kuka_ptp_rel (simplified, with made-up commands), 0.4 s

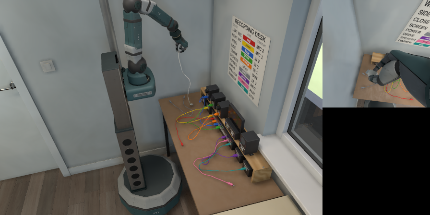R joints -33 -1 131 26 62, 390 260 484, -24 48 -84, 88 -27 -40, 7, tips 16 33 125, 15 63 125, 7 45 63. Torso joints 802. Base. Camera -11 -1329 1219, 11 79 -60, 97 -21 -9

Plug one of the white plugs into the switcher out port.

PTP_REL {A1 -2.57, A2 -1.07, A3 5.87, A4 -5.09, A5 0.01}
GRIP(0.0)
